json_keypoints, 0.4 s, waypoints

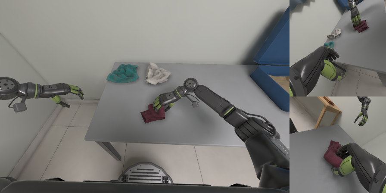R 449 -90 784, -5 20 -98, -22 95 21, 45, tips 15 18 124, 21 78 125, 4 79 125, -13 76 121, -28 77 110. L 419 373 899, 12 -16 -98, -63 75 -20, 60, tips 15 -10 125, 21 -84 126, 4 -84 125, -12 -85 121, -28 -87 109. Base. Head 1 50. Camera 98 4 1331, 64 2 -77, 3 -100 0
{"right": {"points": [454.9, -114.5, 901.6, 456.3, -121.3, 777.4, 441.8, -59.0, 791.1], "thumb": [15.1, 18.2, 124.3], "index": [21.3, 78.1, 125.2], "middle": [4.2, 79.1, 125.3], "ring": [-12.9, 75.8, 121.4], "little": [-27.6, 77.5, 109.5]}, "left": {"points": [403.9, 391.7, 1017.0, 393.4, 402.8, 891.5, 443.6, 342.9, 907.4], "thumb": [15.1, -9.6, 124.7], "index": [20.9, -84.3, 125.5], "middle": [4.0, -84.4, 125.3], "ring": [-12.3, -84.8, 121.4], "little": [-27.6, -87.1, 109.2]}, "base": [0.0, 0.0, 0.000], "head": [0.026, 0.872]}

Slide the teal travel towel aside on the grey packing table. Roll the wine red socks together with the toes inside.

{"right": {"points": [454.5, -109.5, 900.8, 455.1, -114.8, 777.3, 442.0, -58.3, 789.0], "thumb": [15.1, 20.6, 124.3], "index": [20.9, 75.9, 125.2], "middle": [4.2, 76.6, 125.2], "ring": [-12.9, 71.8, 121.4], "little": [-27.6, 73.8, 109.5]}, "left": {"points": [404.1, 391.7, 1017.0, 393.4, 402.9, 891.4, 443.9, 342.6, 907.4], "thumb": [15.3, -8.8, 124.7], "index": [20.8, -84.5, 125.5], "middle": [4.0, -84.0, 125.3], "ring": [-12.4, -84.6, 121.4], "little": [-27.6, -87.0, 109.2]}, "base": [-0.1, 0.0, 0.000]}
